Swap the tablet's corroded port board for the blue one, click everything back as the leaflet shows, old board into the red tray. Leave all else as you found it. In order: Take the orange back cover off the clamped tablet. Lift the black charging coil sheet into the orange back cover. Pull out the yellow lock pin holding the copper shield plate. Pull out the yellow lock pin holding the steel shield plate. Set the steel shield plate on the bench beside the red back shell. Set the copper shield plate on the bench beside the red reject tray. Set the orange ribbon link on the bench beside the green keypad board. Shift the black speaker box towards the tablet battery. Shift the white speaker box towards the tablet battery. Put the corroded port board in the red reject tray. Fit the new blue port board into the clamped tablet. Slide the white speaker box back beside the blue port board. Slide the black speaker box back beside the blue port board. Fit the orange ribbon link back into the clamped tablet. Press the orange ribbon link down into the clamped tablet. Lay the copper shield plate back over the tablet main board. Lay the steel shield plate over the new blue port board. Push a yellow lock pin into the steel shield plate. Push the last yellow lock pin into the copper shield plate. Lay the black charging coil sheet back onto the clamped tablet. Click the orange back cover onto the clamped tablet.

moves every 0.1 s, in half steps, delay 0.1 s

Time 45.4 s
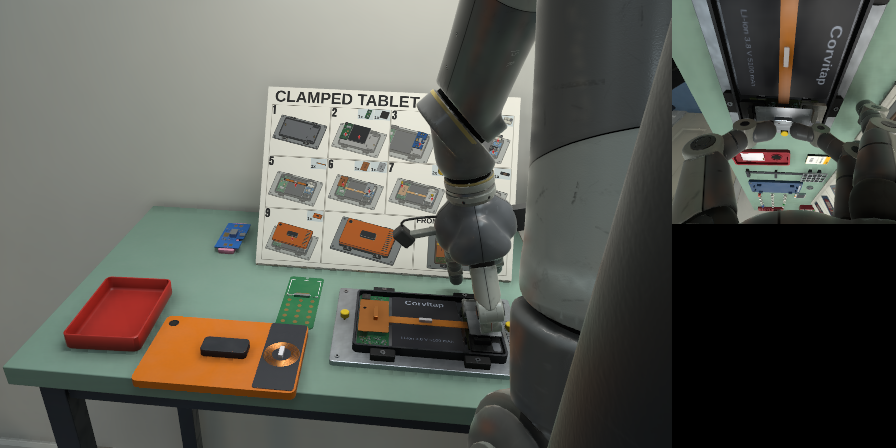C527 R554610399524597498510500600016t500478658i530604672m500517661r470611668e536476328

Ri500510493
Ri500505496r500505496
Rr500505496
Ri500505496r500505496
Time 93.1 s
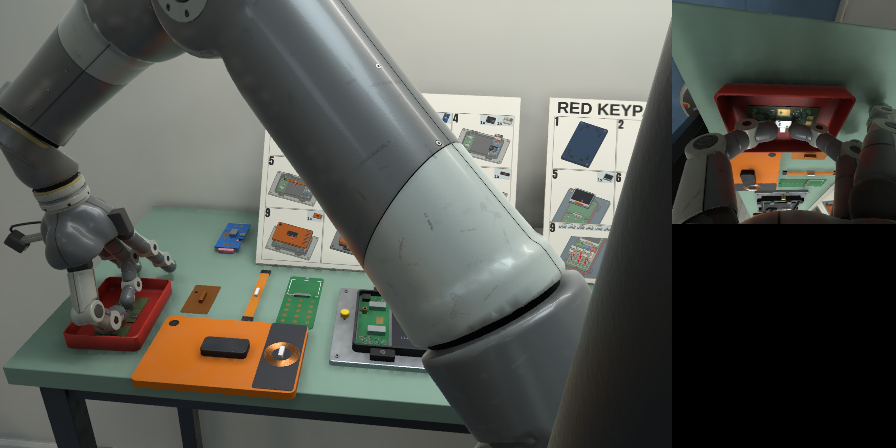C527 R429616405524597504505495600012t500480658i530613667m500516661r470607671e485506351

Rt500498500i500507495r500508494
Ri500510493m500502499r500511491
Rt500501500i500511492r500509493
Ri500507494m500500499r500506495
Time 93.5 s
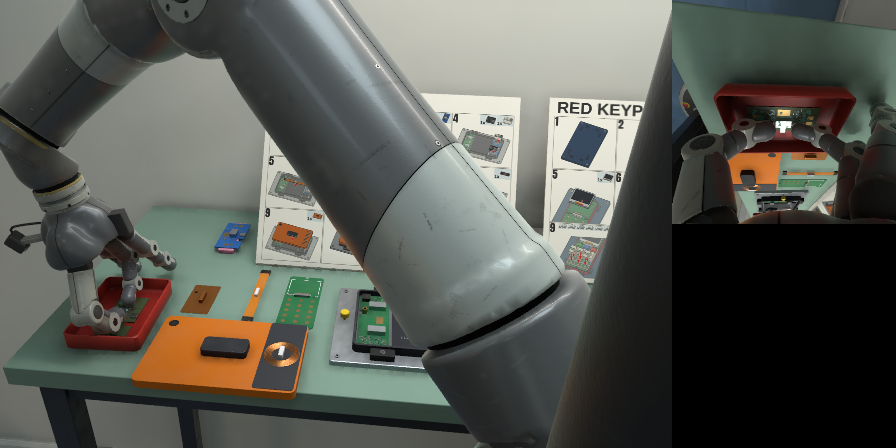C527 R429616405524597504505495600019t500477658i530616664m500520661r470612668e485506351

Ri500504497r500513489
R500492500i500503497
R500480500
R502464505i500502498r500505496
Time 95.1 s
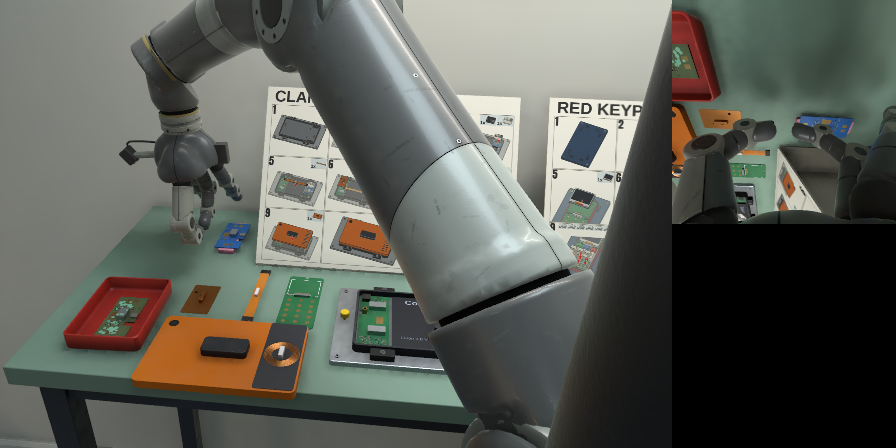C527 R449606449506600500508499600018t500478658i530625657m500520660r470623659e500513370

R523510551501500506500
R510512526
R504506509501500502500
hold
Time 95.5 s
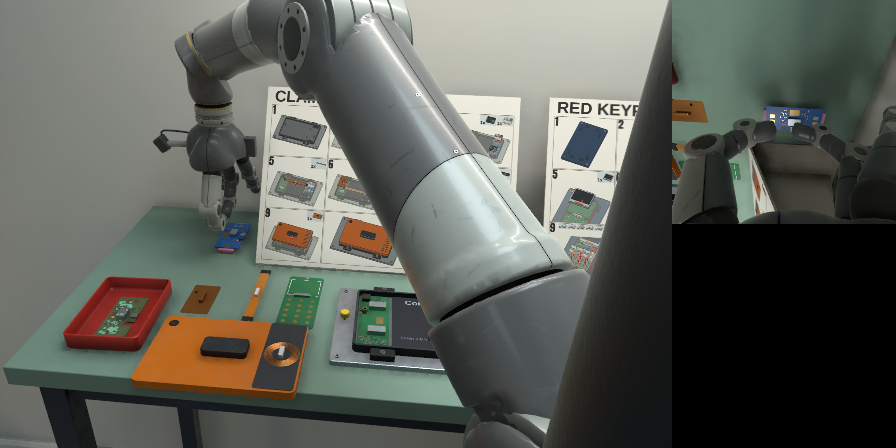C527 R454608461501600500509500600018t500478658i530625657m500520660r470623659e503520377

hold
hold
hold
hold
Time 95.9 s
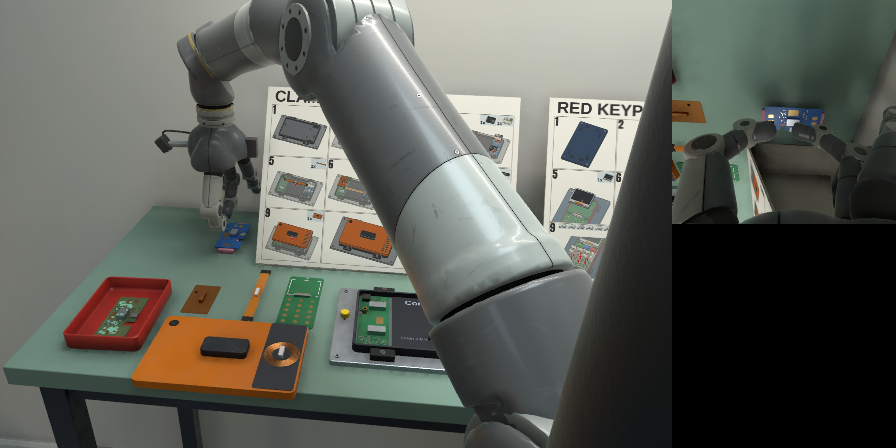C527 R454608461500600500509500600018t500478658i530625657m500520660r470623659e503520377

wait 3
R497498499
hold
hold
R503500501
hold
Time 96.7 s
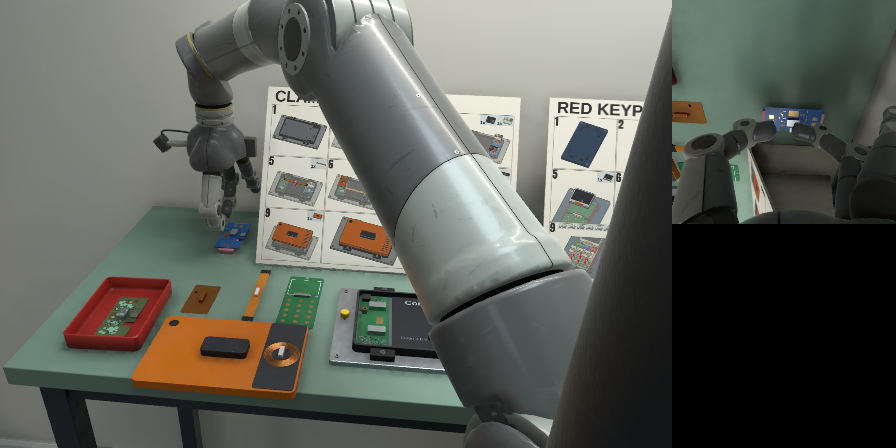C527 R454608461500600500509500600018t500478658i530625657m500520660r470623659e503520377

R503502501t500496500m500504500
R506512504t500490500m500510500
R513522505
R514526507500502500500
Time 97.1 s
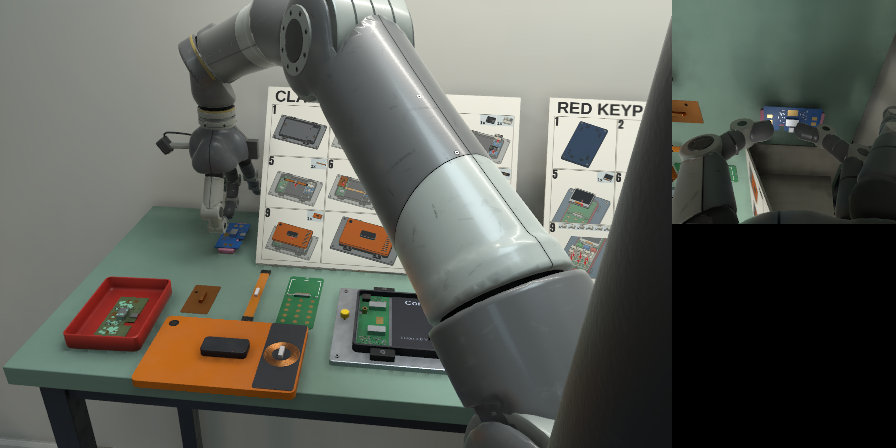C527 R455609462500600500509500600029t500473658i530625657m500525660r470623659e503520378

R511524504
R505522502
R503518501
R500510500
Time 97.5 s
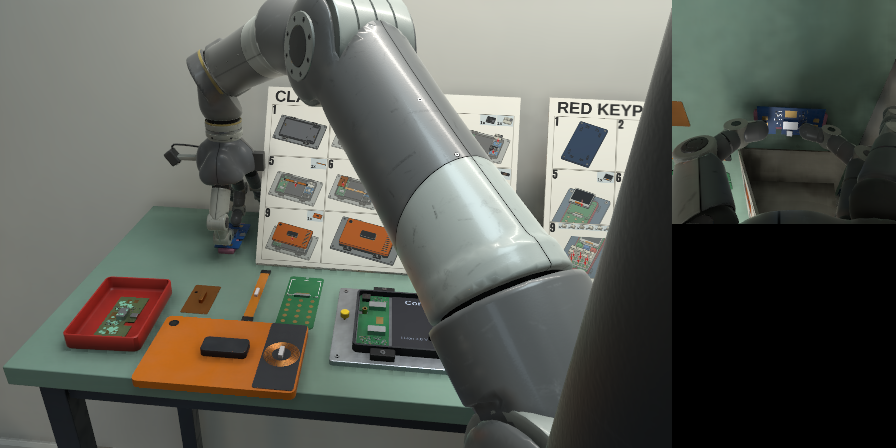C527 R457615462500600500510500600038t500468658i530625657m500530660r470623659e504521379

hold
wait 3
Rt500507500m500495500
hold
Rm500495500
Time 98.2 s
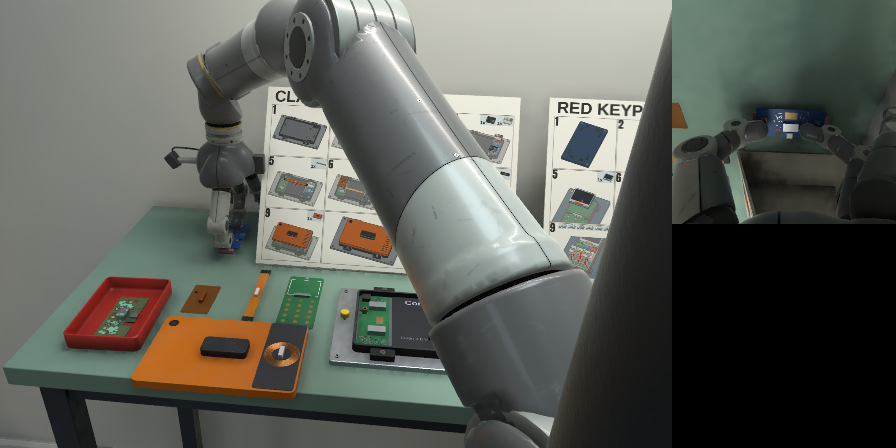C527 R457615462500600500510500600037t500469658i530625657m500529660r470623659e504522379

Rm500495500
Rt500502500m500495500
Rt500502500m500495500
Rt500503500m500495500
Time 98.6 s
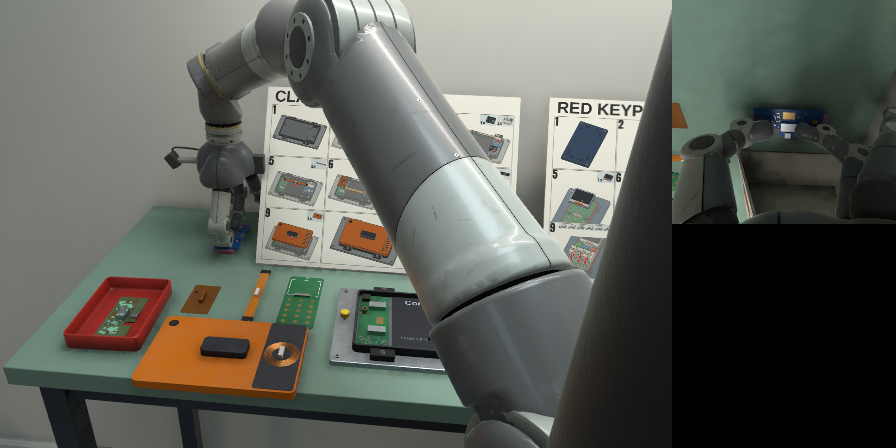C527 R457615462500600500510500600024t500475658i530625657m500523660r470623659e504522379

Rt500504500m500495500
Rm500495500
Rt500504499m500495500
Rt500504499m500495500
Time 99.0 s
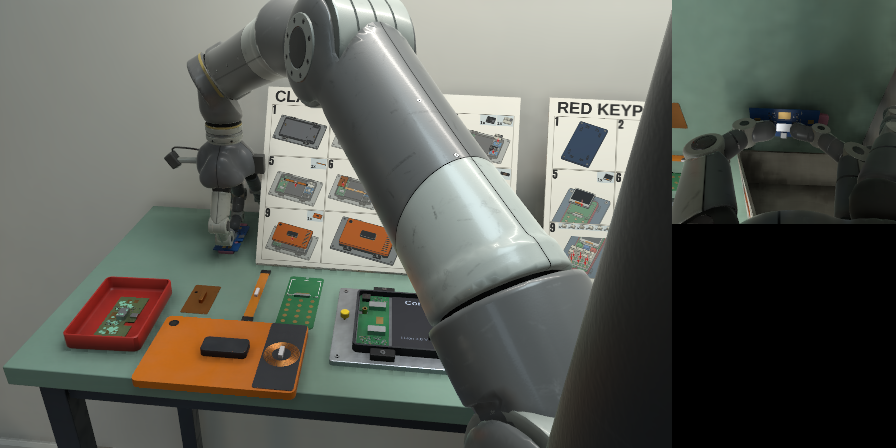C527 R457615462500600500510500600015t500478659i530625657m500517660r470623659e504522379

Rt500504500m500495500
Rt500501498i500499501m500497498r500501499
Rt500503497i500495504m500494496r500499501
Rt500505496i500493506m500490494r500495505
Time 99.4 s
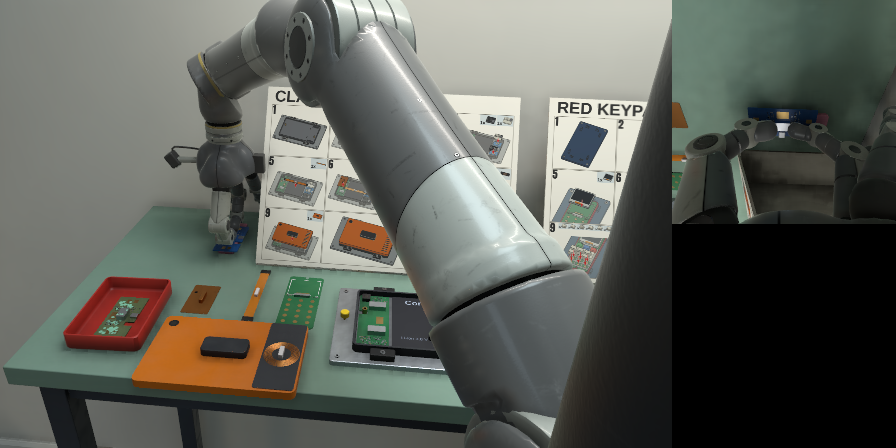C527 R457615462500600500510500600012t500479659i530625657m500515661r470623659e504522379

Ri500492506r500491507
Rt500507497i500492506m500489495r500491507
Ri500492506r500492506
R500492500i500492505r500492505
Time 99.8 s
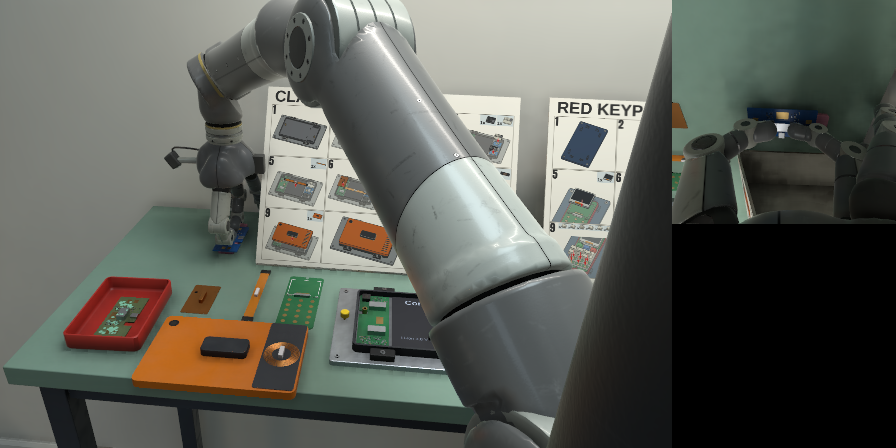C527 R457615462500600500510500600012t500479658i530616664m500514660r470615665e504522379

R500478500i500492505m500489494r500493505
R498460495t500507496i500492505r500494504
R492442486i500492505r500494503
R481446463i500492505r500499501e505458473
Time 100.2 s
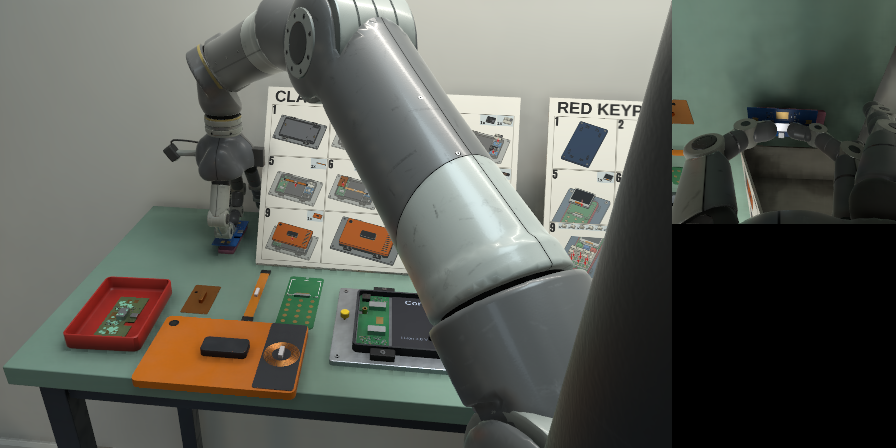C527 R457611462500600500510500600012t500479659i530607670m500514661r470607671e504520378

R468470429i500492504r500499500
R467490403r500498501
R476496390i500496502r500502499
R489498389
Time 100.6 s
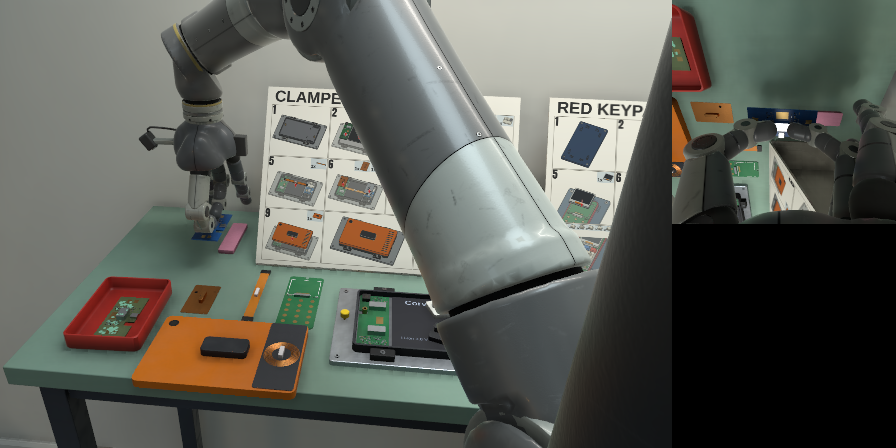C527 R451603448500600500510500600012t500479659i530597675m500514661r470601674e505508369

R494498389
R507500394
R532500402
R561500422
